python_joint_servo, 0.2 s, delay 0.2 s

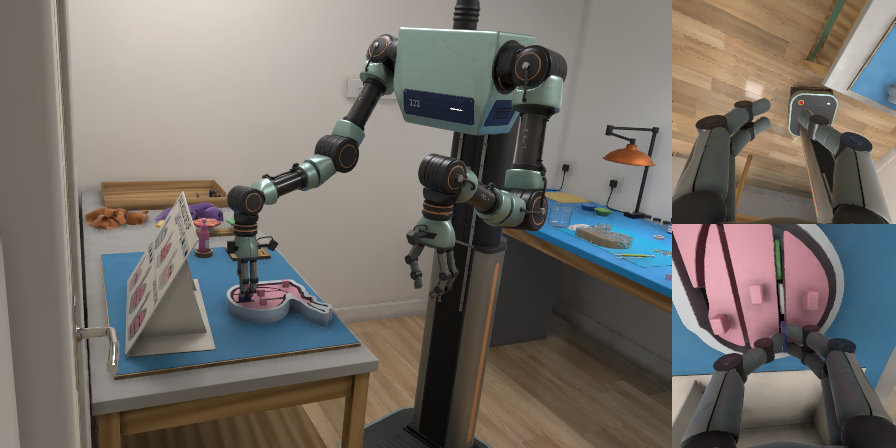R joints 28 -1 49 5 -76 -72, 559 -202 73, 3 10 -99, 32 94 10, 0, tips 0 -8 145, 12 9 146, -12 8 146. L joints 8 10 107 11 -115 93, 444 281 235, 0 0 -100, 0 -100 0, 30, tips 0 24 146, 12 -23 147, -12 -23 147. Torso joints 923. Base. Camera 1369 973 691, -66 -70 -29, -74 67 8
right.servo_j([0.495, -0.023, 0.858, 0.080, -1.322, -1.251])
right.gripper.move(0.000)
right.move_thumb(0.000, -0.008, 0.145)
right.move_index(0.012, 0.009, 0.146)
right.move_middle(-0.012, 0.008, 0.146)
left.servo_j([0.138, 0.172, 1.876, 0.188, -2.008, 1.627])
left.gripper.move(0.030)
left.move_thumb(0.000, 0.024, 0.146)
left.move_index(0.012, -0.023, 0.147)
left.move_middle(-0.012, -0.023, 0.147)
torso.move(0.923)
base.move(0.000, 0.000, 0.000)

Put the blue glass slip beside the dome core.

right.servo_j([0.516, -0.023, 0.792, 0.081, -1.276, -1.257])
right.move_thumb(0.000, 0.002, 0.140)
right.move_index(0.012, 0.001, 0.143)
right.move_middle(-0.012, 0.001, 0.143)
left.move_thumb(0.000, 0.025, 0.146)
